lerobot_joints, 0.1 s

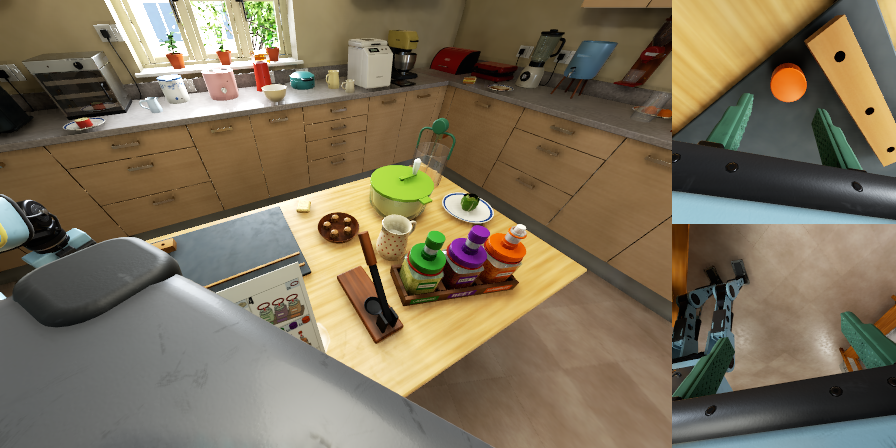R joints 17 103 9 116 -67 107 -151, 285 -460 351, -23 0 -97, 0 -100 0, 110. L joints 90 97 -119 50 -58 60 -144, 138 828 78, 1 0 -100, 100 4 1, 62. Torso joints 494. Base. Head 26 44. Camera 118 36 622, 65 32 -70, 44 -90 0
{"right_j1.pos": 16.8, "right_j2.pos": 103.2, "right_j3.pos": 8.5, "right_j4.pos": 116.2, "right_j5.pos": -66.6, "right_j6.pos": 106.6, "right_j7.pos": -151.4, "right_grip.pos": 100, "left_j1.pos": 89.8, "left_j2.pos": 97.2, "left_j3.pos": -119.4, "left_j4.pos": 50.1, "left_j5.pos": -57.5, "left_j6.pos": 59.5, "left_j7.pos": -144.3, "left_grip.pos": 56, "t1.pos": 494.5, "forward.pos": 0.0, "left.pos": 0.0, "turn_left.pos": 0.0, "pan.pos": 26.1, "tilt.pos": 44.1}

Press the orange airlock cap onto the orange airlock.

{"right_j1.pos": 16.7, "right_j2.pos": 103.2, "right_j3.pos": 8.6, "right_j4.pos": 116.2, "right_j5.pos": -66.5, "right_j6.pos": 106.5, "right_j7.pos": -151.4, "right_grip.pos": 100, "left_j1.pos": 89.5, "left_j2.pos": 95.9, "left_j3.pos": -121.5, "left_j4.pos": 47.4, "left_j5.pos": -54.5, "left_j6.pos": 59.3, "left_j7.pos": -146.5, "left_grip.pos": 56, "t1.pos": 494.5, "forward.pos": 0.0, "left.pos": 0.0, "turn_left.pos": 0.0, "pan.pos": 26.2, "tilt.pos": 44.1}
